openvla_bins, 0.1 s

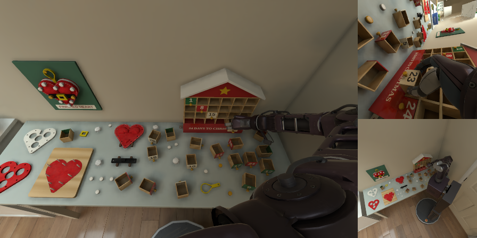R 261 35 764, 0 7 100, -100 -2 0, 41, tips 13 12 104, 20 66 106, 6 66 105, -9 36 47, -18 35 43. Base. Head -26 52. Camera 1522, 0 -62 -79

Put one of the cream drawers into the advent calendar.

128 127 129 128 128 128 83 128 128 128 128 128 128 128 128 128 128 128 128 128 128 128 128 128 128 128 128
